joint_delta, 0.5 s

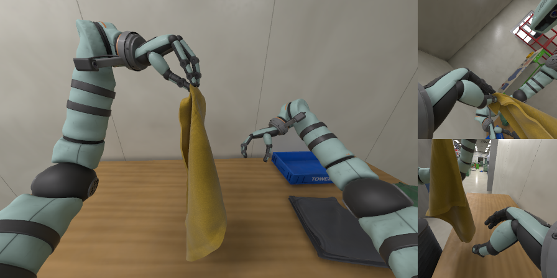R joints 85 40 -26 49 163 -138 37, 542 -150 364, -58 25 -77, 39 92 1, 50, tips 12 8 105, 17 70 105, 4 71 105. L joints 93 30 -2 76 150 -107 12, 431 31 594, -15 -66 -74, 17 72 -67, 0, tips 14 -30 105, 19 -42 105, 4 -41 106. Torso joints 248. Base. Head 0 18. Camera 155 0 607, 91 0 -42, 0 -100 0

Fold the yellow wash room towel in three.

R420420698555506410750499t500500500i500500500m500500500 L507470498489532492487500t503469485i496521488m500511493 B500500500
